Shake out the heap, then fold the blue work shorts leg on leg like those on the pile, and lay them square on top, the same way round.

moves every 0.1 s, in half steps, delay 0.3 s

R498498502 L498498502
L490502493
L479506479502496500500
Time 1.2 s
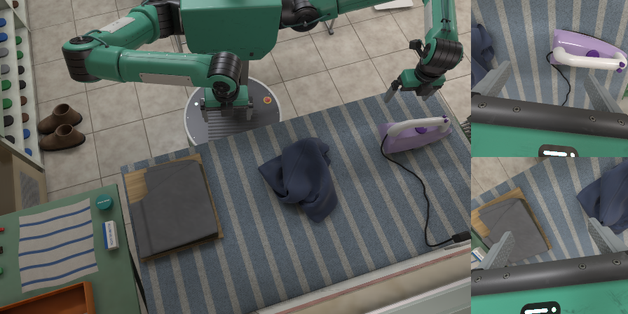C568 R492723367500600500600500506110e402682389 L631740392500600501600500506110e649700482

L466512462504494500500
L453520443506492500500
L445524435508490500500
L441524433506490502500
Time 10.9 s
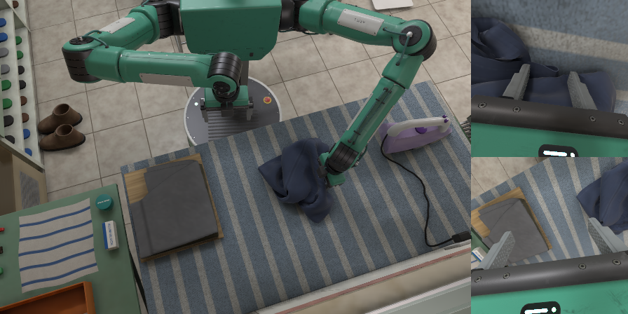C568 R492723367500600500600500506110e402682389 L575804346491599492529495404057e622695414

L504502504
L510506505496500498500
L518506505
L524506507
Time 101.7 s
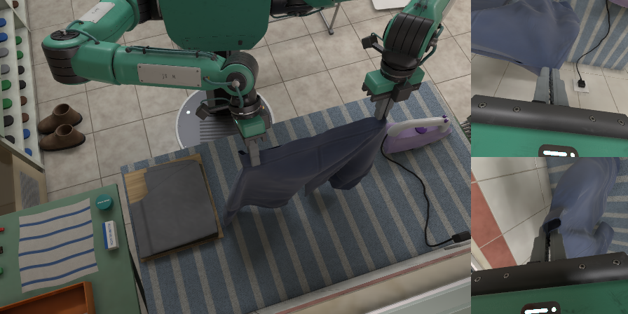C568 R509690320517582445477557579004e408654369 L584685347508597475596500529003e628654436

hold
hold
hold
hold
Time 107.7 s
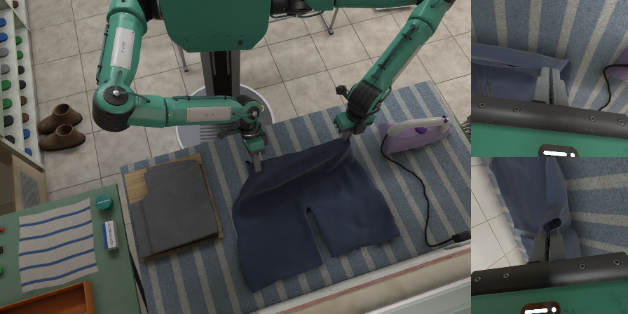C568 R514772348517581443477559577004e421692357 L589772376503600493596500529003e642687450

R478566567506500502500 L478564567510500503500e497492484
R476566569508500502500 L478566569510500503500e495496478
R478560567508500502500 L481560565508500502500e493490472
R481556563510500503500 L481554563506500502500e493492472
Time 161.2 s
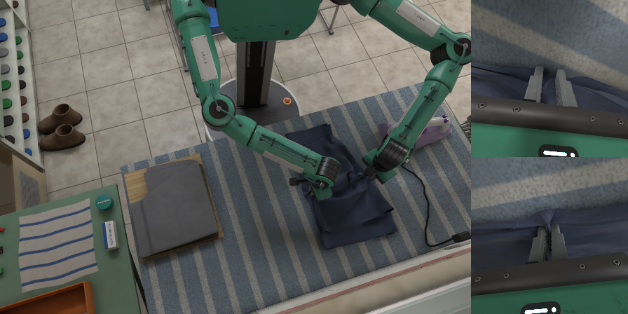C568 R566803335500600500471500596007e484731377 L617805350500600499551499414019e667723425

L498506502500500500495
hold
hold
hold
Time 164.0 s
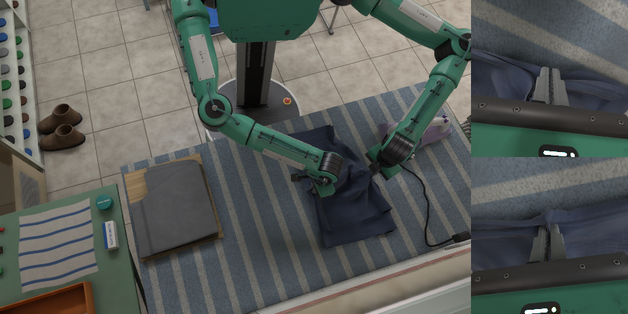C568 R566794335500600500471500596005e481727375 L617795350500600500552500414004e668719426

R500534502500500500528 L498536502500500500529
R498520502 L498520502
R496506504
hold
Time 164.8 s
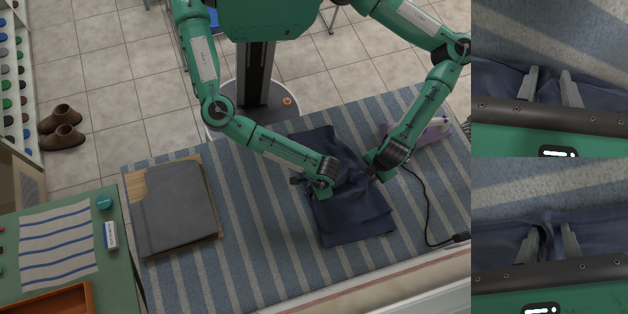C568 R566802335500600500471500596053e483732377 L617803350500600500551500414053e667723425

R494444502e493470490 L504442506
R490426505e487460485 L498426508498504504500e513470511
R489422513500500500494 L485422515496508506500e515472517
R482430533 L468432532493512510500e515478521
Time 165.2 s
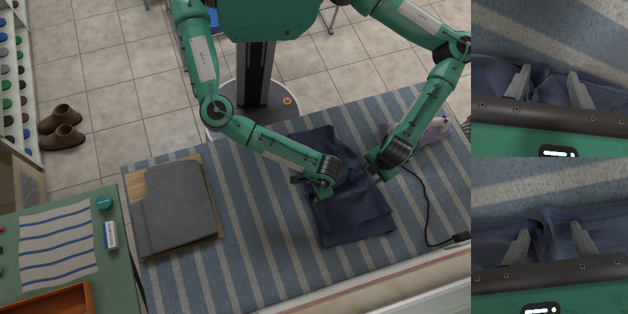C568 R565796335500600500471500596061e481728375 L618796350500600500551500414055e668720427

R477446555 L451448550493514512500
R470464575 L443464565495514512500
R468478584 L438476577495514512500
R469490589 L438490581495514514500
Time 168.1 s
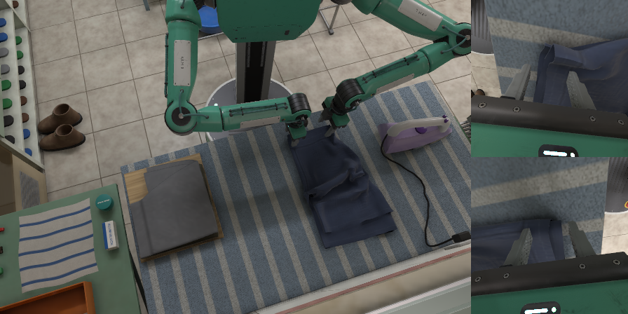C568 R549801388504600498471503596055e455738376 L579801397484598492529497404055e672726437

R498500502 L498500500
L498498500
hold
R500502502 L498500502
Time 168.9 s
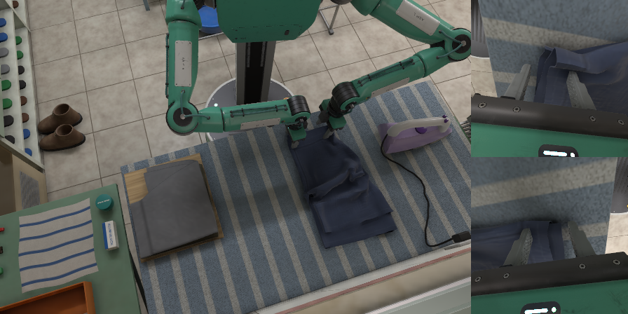C568 R550803387504600498471503596055e456739376 L579803397486599492529497404055e671728435

R500508504 L498510500
R500506502502500500500 L498508500
L498506502
R500506502502500500493 L498504500502500500494
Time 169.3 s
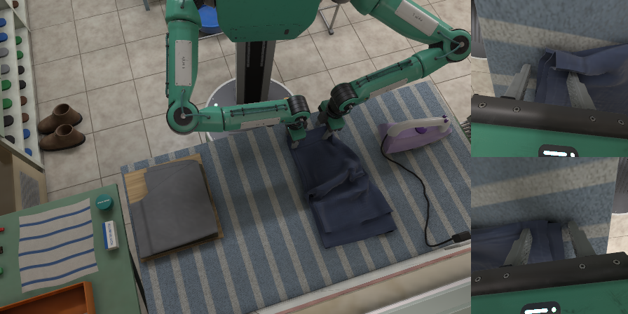C568 R550803388504600497471504596055e456739376 L578804396486599491529496404055e670729435

R500504500 L500504498
R500504498502498500488 L500504496502502500490
R500504496 L500504498
R500504494502500498482 L498506498502500502492
R500504494 L500504496
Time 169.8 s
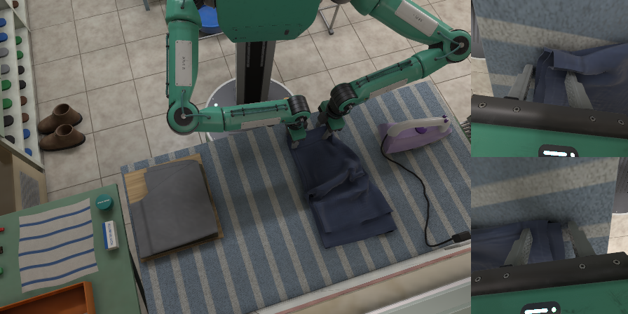C568 R550803387504600497471504596054e456739376 L579804396486599491529495404043e670729435

R498506500502500500492 L500504498502500500494
R500506498 L500506496
R500506498502500502493 L500504498502500500493
R500506496 L500504496
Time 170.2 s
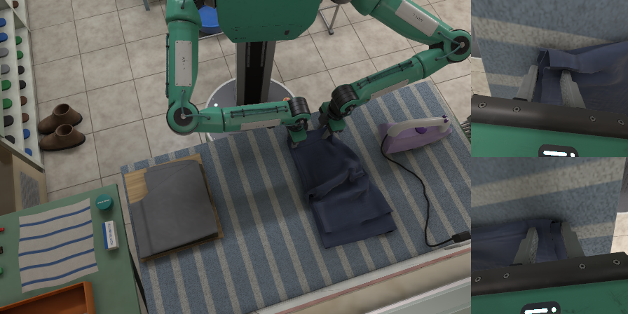C568 R551803386505600497471505596030e456739376 L579804394486599491529496404030e670729435

R498504498502500500493 L500506498502500500493
R500504496 L500506496
R498506496502500500492 L500504496500500500492
R498506496 L500504494
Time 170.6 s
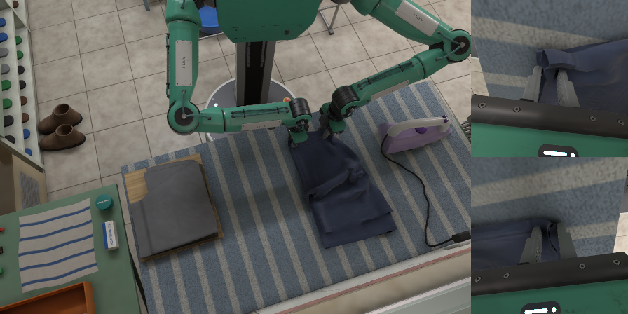C568 R551803385504600497471504596019e456739376 L579804393486599492529496404019e670729434

R498506496500500500495 L502506494500500500493
R498506494 L502506494502500500493
R498506494500500502495 L502506494500500500495
R498506494 L504506492500500498495
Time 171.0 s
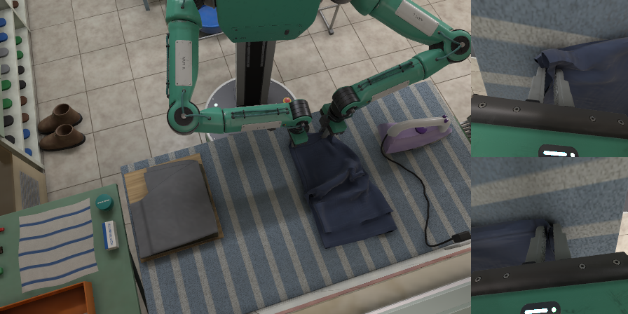C568 R552803384505600498471504596009e456738376 L579804393486599492529496404010e670729434

L504504492500500498495
R496506496
L500506498
R496504496
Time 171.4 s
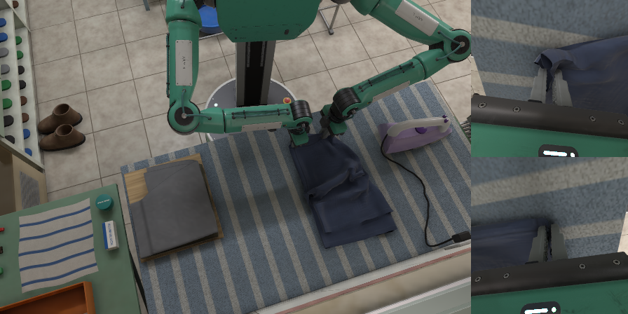C568 R552803383505600498471504596007e457738376 L580804392486599492528497404010e670728434

hold
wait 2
R496482494 L502480494
R499458488 L503456490
R501438484 L503434486
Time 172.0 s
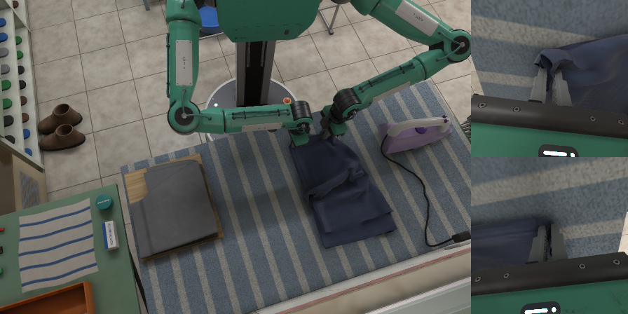C568 R552803383505600498471504596007e457738376 L580804391486599492528497404010e670728434

R503426482 L503422482
R505418474 L505416476
R508414466 L508412470
R510416462 L510414464
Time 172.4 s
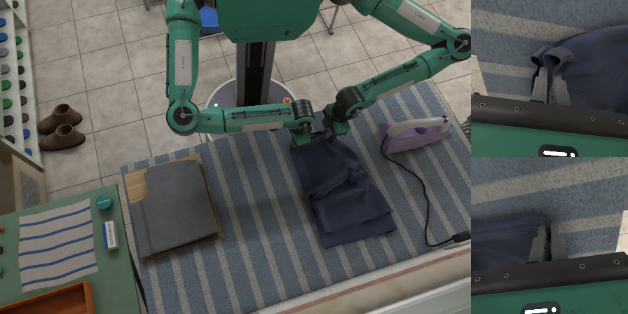C568 R552794379505600498471504596006e457732374 L581794388486599492529497404007e671723433

R512416461e515448489 L510416460e499462484
R512416461e517444489 L512416461
R512414459 L512414461
R510414460 L512414461
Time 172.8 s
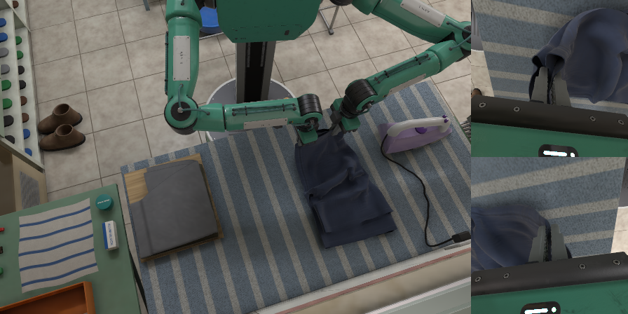C568 R555776372504600498471504596006e459722371 L583775381486599492529497404007e672716431

R510416460 L510416460
R510414460 L510414460
R510414460 L510414462
R510414462500498500500 L510414466500496500500
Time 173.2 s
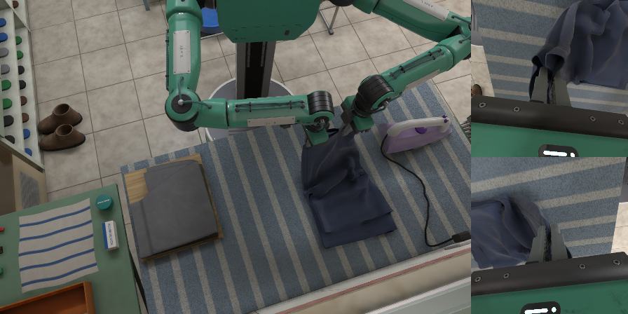C568 R557757363504600498471504596006e463711370 L586757372486599492529497404007e671709428

R510414464500494500500e516474503 L508414470500494500500e489464479
R510414466498490500500e528446503 L505412476498490500500e493476486
R510412466500486500500 L503412480498486500500
R510408468500484500500 L503412482500484500500e485460479
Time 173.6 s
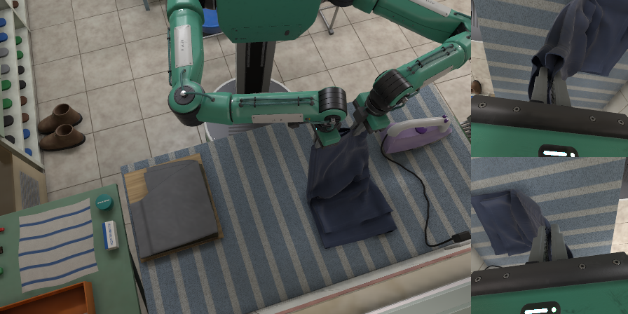C568 R560739354505600498470503595006e468702369 L589739363486599492530497405007e668702423

R508414470498484500500 L501412484500484500500e485454481
R504414468498484500500e527428515 L499412486500482500500e481456479
R500418470500484500500e527432517 L491416487500482498500
R485424471498482500500e513446515 L477424487500482500500
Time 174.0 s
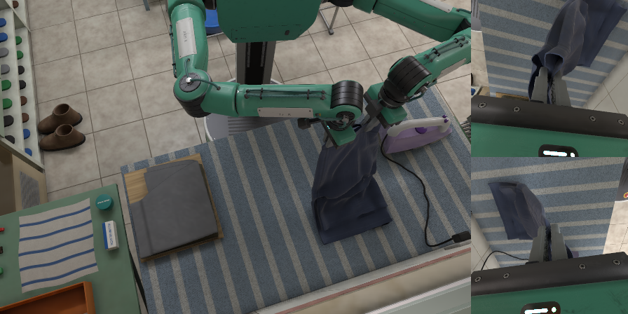C568 R563720347505600499460503591006e474689371 L590720358486599490540497408007e665694419

R471438474498480500500e502464508 L461436488500482500500e468458470
R453450474500480500500e480464507 L442450491500480500500e462446470
R439458477500478500500e466466504 L426458492498478500500e454450464
R429466480498478500500e454474502 L416466496500478500500e444462455
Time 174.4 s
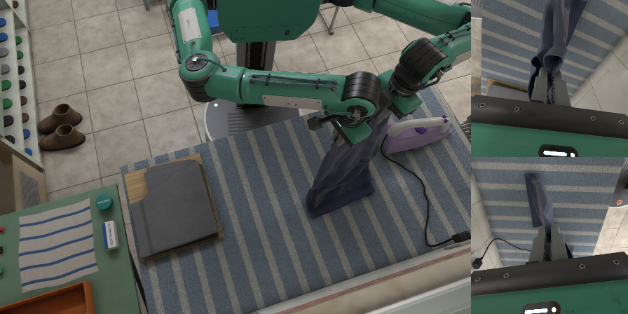C568 R562703340505600499448503585006e476676374 L587704355488599489552497415007e659685413

R425470480500476500500e448472503 L408470495500476500500e436466453
R425472480500476500500e450478503 L408472495500476500500
R427474480500478500500e456488502 L410472495500478500500
R427474480500478500500e454480508 L410472495500478500500
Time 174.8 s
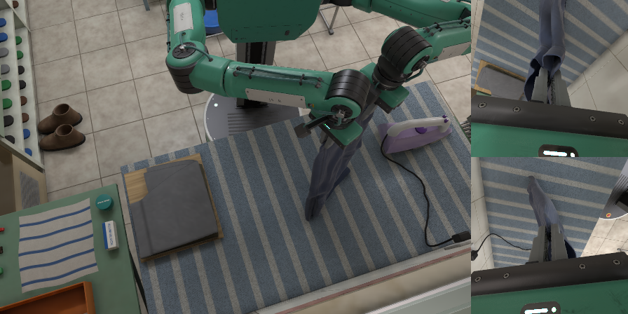C568 R549695334505600499435504576006e465669375 L571695353490599488565497424007e648675405

R425472480500478500500e455476510 L410472495498478500500
R425470482500476500500e457480510 L408472497498476500500
R429474482500476500500e463478512 L412472497500476502500
R437474483500476500500e471482511 L418474498500476502500e425464480
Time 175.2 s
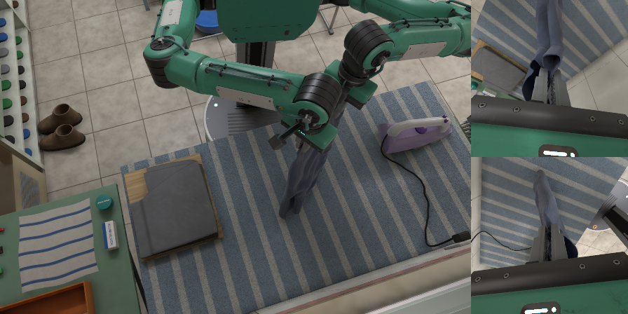C568 R534690329505600501423503563006e454664376 L552690351493599486577497437007e632667396

R449476487500476500500e482492507 L426476500498476500500e432450496
R466480494500472500500e492498502 L440478505498472500500e440452501
R480480499498468500500e502490504 L454480508500468502500e450468499
R492482500498466500500e510484505 L463482510500468502500
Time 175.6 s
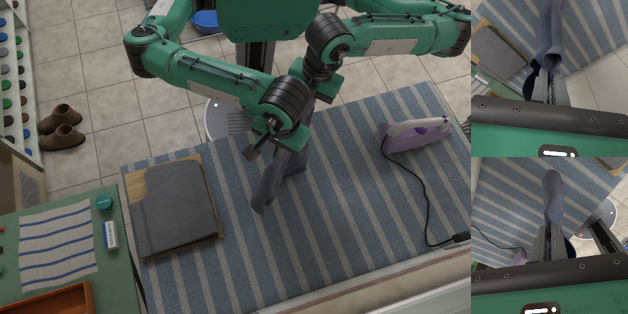C568 R519684325505600502413504548006e446660379 L534685350496599485587496451007e616658393

R500486502500466502500e516488505 L467484510500466500500
R502486504500466502500e518496499 L469486510500466500500
R502488504500468500500e514500499 L471488511500468500500
R500490502500474500500e514496501 L475488511500474500500
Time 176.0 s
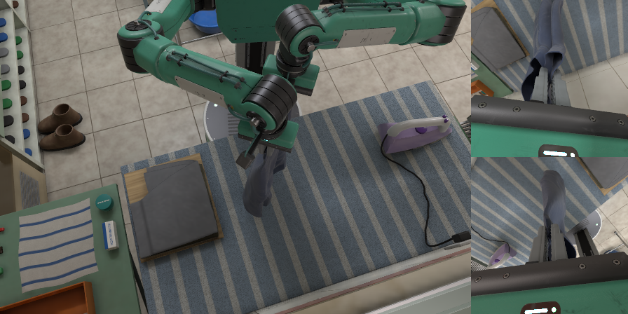C568 R515681324504600503403503523006e447657380 L522681352500599484597496477007e606651393

R500490502500482500500e512494503 L480488509498480500500
R502492504500490500500e510496501
L498496504
hold
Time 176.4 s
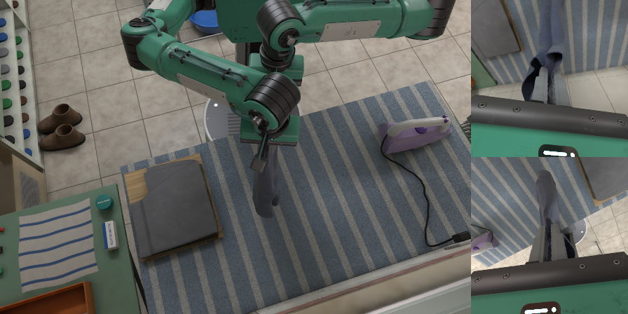C568 R515679323503600504400503505006e448656381 L517679353503599484600496495007e600648394

hold
hold
hold
L502496506
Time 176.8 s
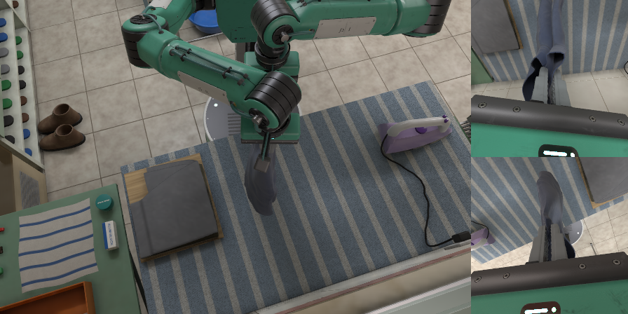C568 R516678324503600504400503502006e448656381 L516679353504599484600496498007e599647394

R502498506
hold
hold
hold
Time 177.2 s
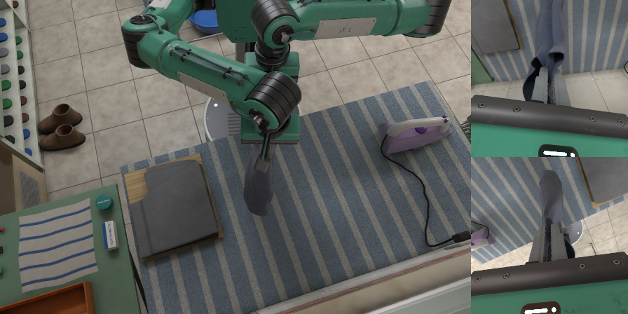C568 R515678324503600504400503502006e448656381 L517678353504599484600496498007e600647394

hold
hold
L502498504
hold
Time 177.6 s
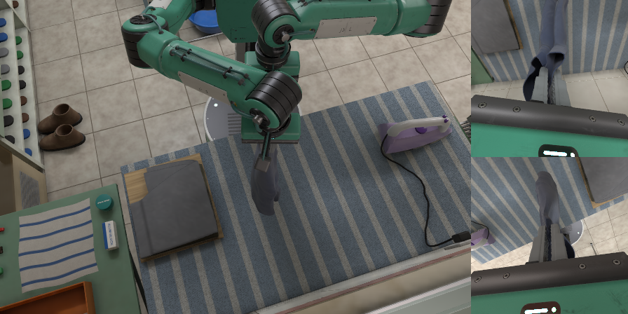C568 R516679324503600504400503502006e448656381 L517678353504599484600496498007e600647394

hold
hold
hold
hold
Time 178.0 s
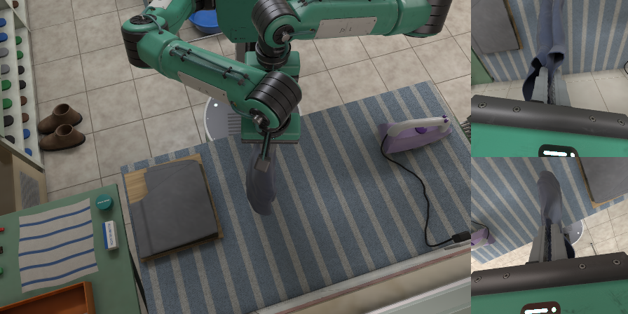C568 R516679324503600504400503502006e448656381 L517679353504599484600496498007e600647394

hold
hold
hold
hold
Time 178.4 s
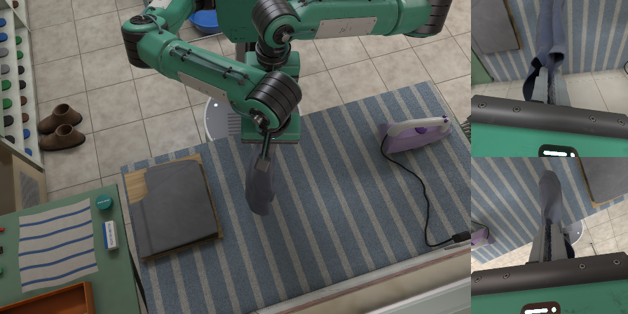C568 R516679324503600504400503502006e448656381 L517679353504599484600496498007e600647394

hold
hold
hold
hold
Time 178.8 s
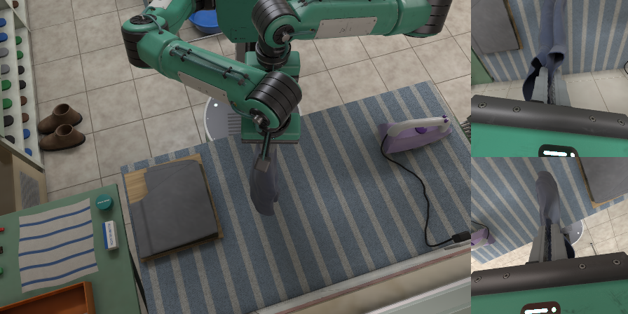C568 R516679324503600504400503502006e448656381 L517679353504599484600496498007e600647394

hold
hold
hold
hold
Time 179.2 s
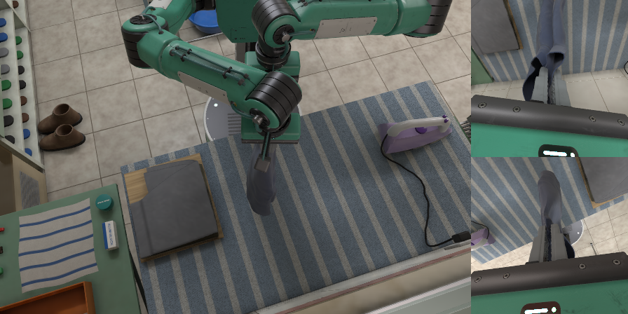C568 R516679324503600504400503502006e448656381 L517679353504599484600496498007e600647394

hold
hold
hold
hold
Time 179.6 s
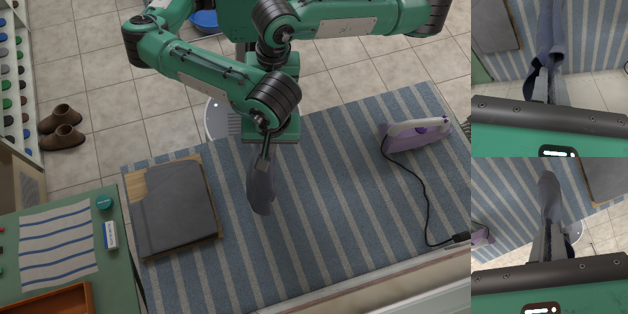C568 R516679324503600504400503502006e448656381 L517679353504599484600496498007e600647394

hold
hold
hold
hold
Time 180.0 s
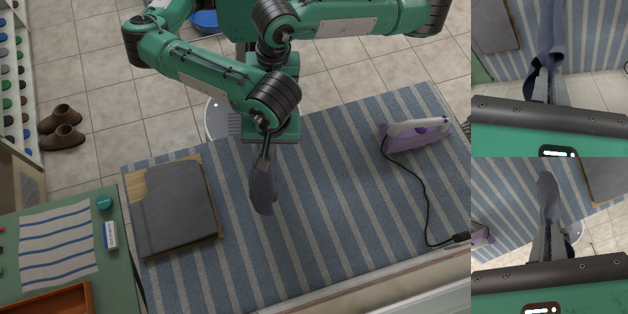C568 R516679324503600504400503502006e448656381 L517679353504599484600496498007e600647394

hold
hold
hold
hold
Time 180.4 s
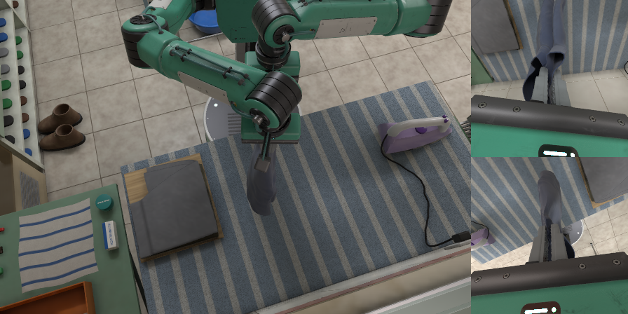C568 R516679324503600504400503502006e448656381 L517679353504599484600496498007e600647394

hold
hold
hold
hold
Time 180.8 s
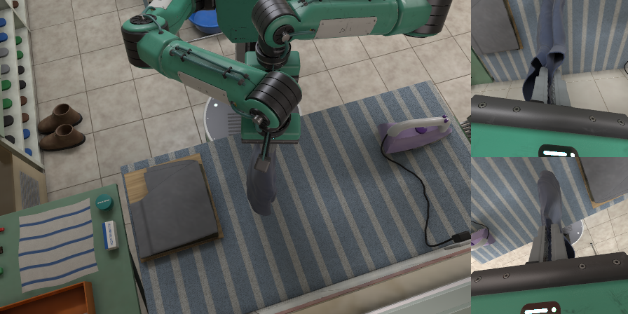C568 R516679324503600504400503502006e448656381 L517679353504599484600496498007e600647394

hold
hold
R500490502 L500490502
R500476502e508482498 L500476502e496486498
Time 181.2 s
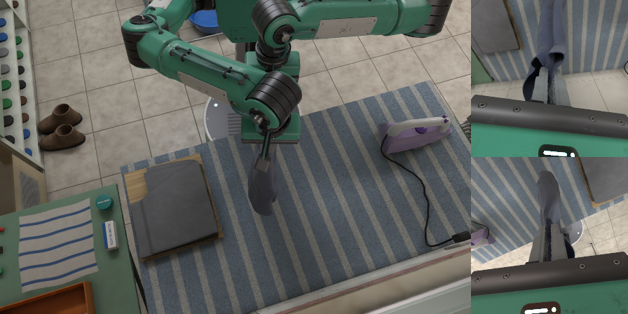C568 R516679324503600504400503502006e448656381 L517679353504599484600496498007e600647394

R502462504e504466498 L500462504e498468496
R502456506e502460496 L500456506e500462496
R500466506e504470496 L502464504e500470496
R500482502e504486498 L502482502e498486498
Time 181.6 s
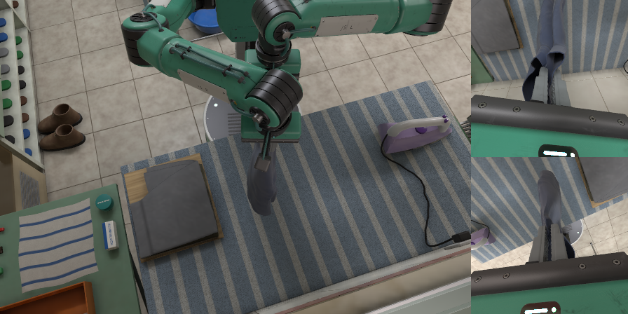C568 R516674324503600504400503502006e449651381 L517674353504599484600496498007e600643394

hold
hold
R500498504500498500500
R500496506
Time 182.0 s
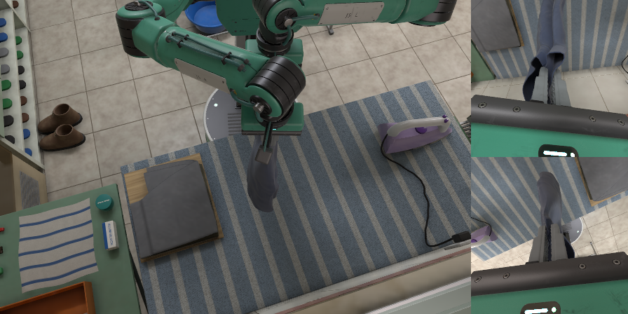C568 R516670324503600504400503502006e448647381 L517670353504599484600496498007e600639394

hold
hold
hold
hold
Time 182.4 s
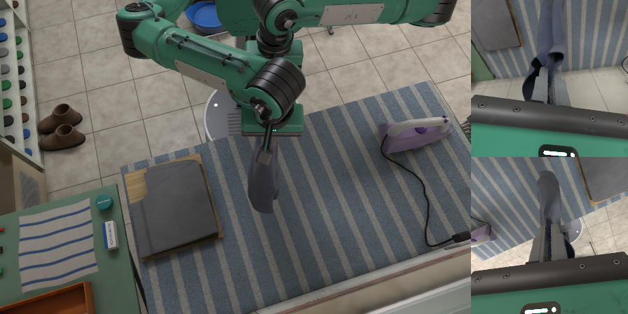C568 R516670324503600504400503502006e448647381 L517670353504599484600496498007e600639394

hold
B500496502
B501489504
B502480508
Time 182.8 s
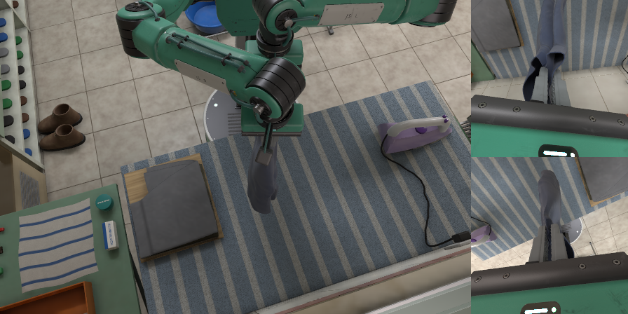C568 R516670324503600504400503502006e448647381 L517670353504599484600496498007e600639394

B503471511
B504462514
B505455517
B505449519
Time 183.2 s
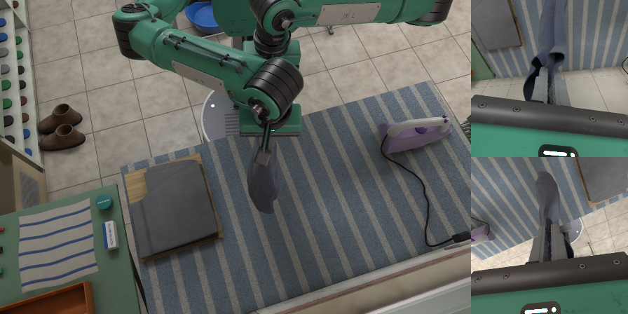C568 R511670322503600504400503499006e443647378 L512670352504599484600496500007e594639394

B506443522
L498496504 B506439524
B507434525
B507431526
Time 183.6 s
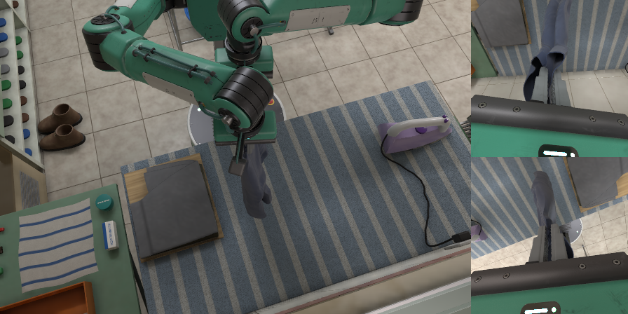C568 R500670319503600504400503494006e428647370 L499670348505599484600496505007e578639395

B508430527
B508430527
B508432526
B507434525
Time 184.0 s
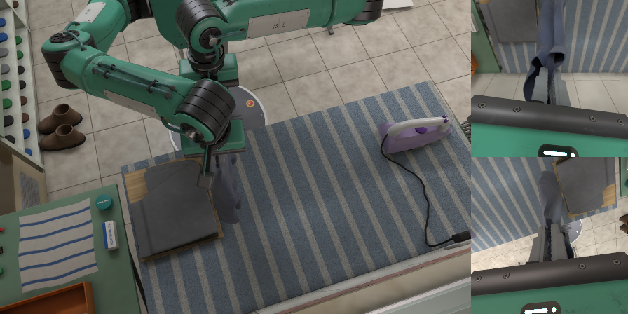C568 R484670312503600504401503486006e409647358 L481670341506599484599496513007e556639394

B507437524
B506441522
B505446520
B505453518
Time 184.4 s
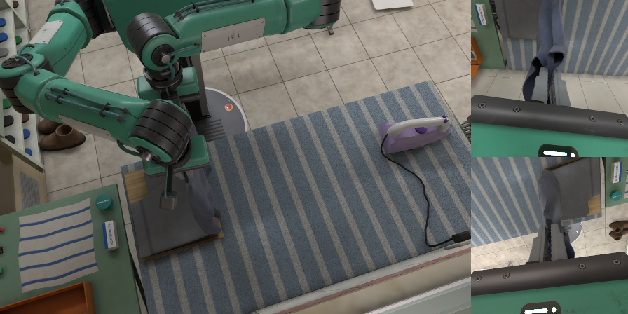C568 R469670304503600505402503478006e391647344 L463670333507599485598496521007e535639392

L504496506500498502500 B505460516
B503467513
B502476509
B501484506
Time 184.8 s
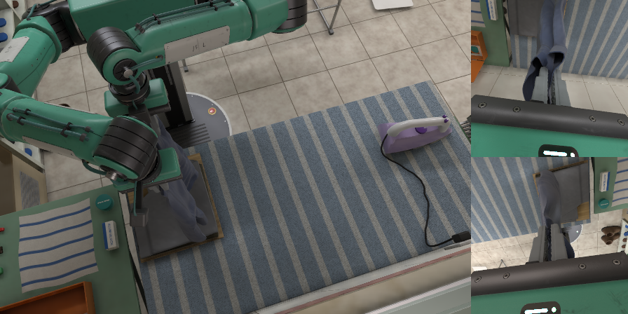C568 R458670298502600505404504473006e378647333 L451670327508599486596496527007e520639389

hold
hold
hold
hold
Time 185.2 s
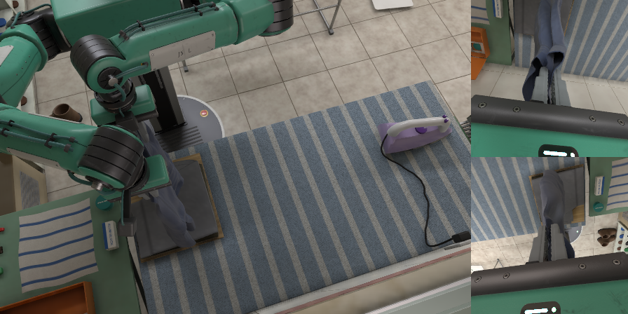C568 R455670296502600505404504471006e374647330 L447670324508599486596496529007e515639389

hold
hold
hold
L500498504
